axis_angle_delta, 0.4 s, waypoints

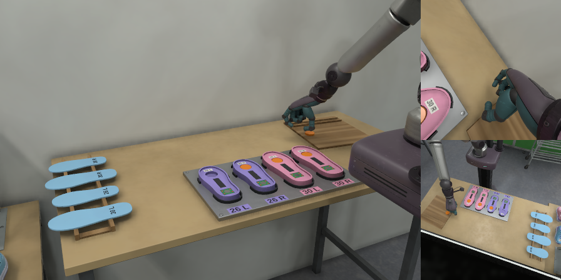R 583 -15 52, 0 -1 -100, 89 45 -1, 24, tips 16 19 107, 16 74 108, 7 43 74, -10 40 66, -22 39 60. Base. Camera -457 739 555, 85 -35 -40, -38 -92 -1

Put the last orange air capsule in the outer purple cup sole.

position: 3.7 -8.0 -2.4; rotation: 0.24 -0.15 -0.96 1.7; gripper: 2.5; index: 0.0 0.0 0.0; middle: 0.0 0.0 -0.1; ring: 0.0 0.0 0.0; little: 0.0 0.0 0.0
base: 0.0 0.0 0.0
